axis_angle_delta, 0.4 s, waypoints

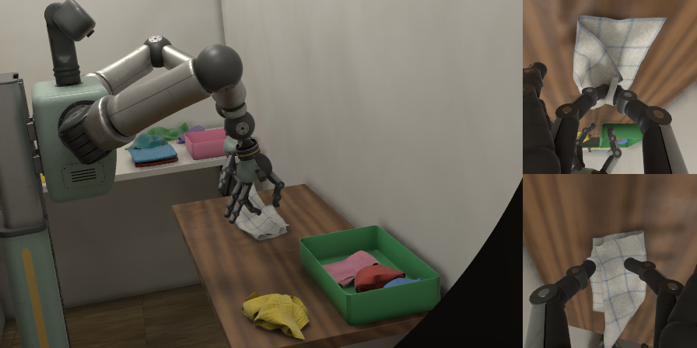R 495 -147 89, 22 5 -97, -97 -1 -22, 34, tips 0 -26 145, 23 103 129, 0 25 147, -23 102 129. L 509 58 98, 5 -40 -91, 100 -2 6, 0, tips 0 8 145, 23 -78 145, 0 -7 149, -23 -88 141. Base. Camera -3 -1859 686, 27 92 -27, 95 -30 -9

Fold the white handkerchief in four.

right position: 0.5 -1.9 1.0; rotation: 0.97 0.23 0.10 8.8; gripper: 3.3; thumb: 0.0 0.0 0.0; index: 0.0 -0.1 0.1; middle: 0.0 0.0 0.0; ring: 0.0 0.1 -0.1
left position: 0.1 -0.9 4.4; rotation: 0.55 -0.78 0.31 7.9; thumb: 0.0 -1.0 -0.4; index: 0.0 -0.1 0.0; middle: 0.0 1.8 -0.9; ring: 0.0 -0.1 0.0
base: 0.0 0.0 0.0
